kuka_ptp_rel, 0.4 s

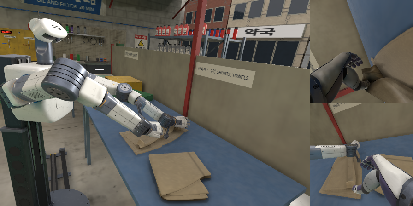R joints 114 32 -144 92 -143 -23 -55, 584 -49 162, -29 71 -64, 92 38 0, 71, tips 15 4 124, 21 89 125, 4 89 125, -13 90 122, -28 91 108. L joints 78 3 -118 28 -151 63 -147, 801 278 66, 11 92 -39, -99 12 0, 60, tips 15 -9 124, 21 -84 125, 4 -85 126, -13 -85 121, -28 -87 109. Torso joints 664. Base. Camera 601 -886 580, 1 95 -30, 100 2 8

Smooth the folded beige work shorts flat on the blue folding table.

L: PTP_REL {A1 1.11, A2 -0.03, A3 0.85, A4 2.24, A5 1.02, A6 1.67, A7 0.44}
L: GRIP(60.5)
